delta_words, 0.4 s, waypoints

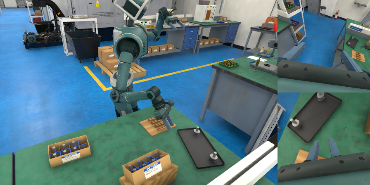R 202 634 731, 50 81 -30, -50 -1 -87, 30. L 339 239 1465, 62 48 -62, -72 4 -69, 110. Base. Camera 726, 2 51 86, 100 -4 0

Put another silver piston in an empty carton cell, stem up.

R right 158 down 3 away 48 tipaway 1 ccw 11 L right 0 B500500500
